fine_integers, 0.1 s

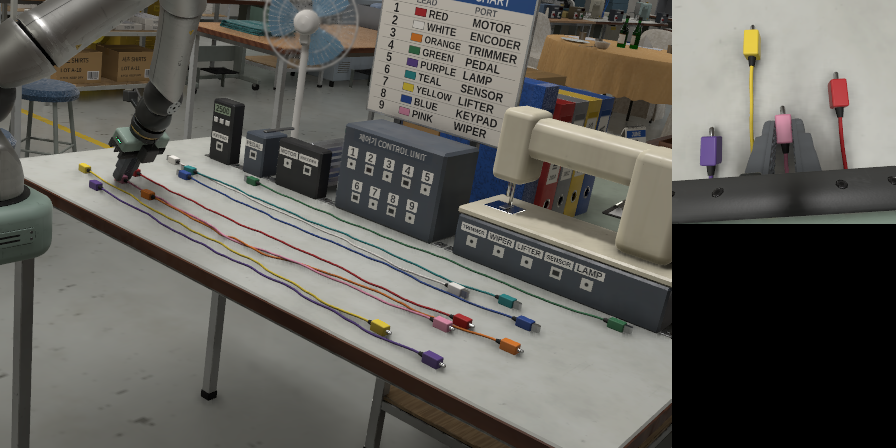R 478 205 821, 0 50 -87, 100 0 0, 15. Base. Camera -611 -1223 1364, 75 58 -32, 64 -75 14
47841,20487,82110,-19262,-19255,-5184,1474,0,0,0

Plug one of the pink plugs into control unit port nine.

48076,19983,84610,-19721,-18872,-5307,0,0,0,0
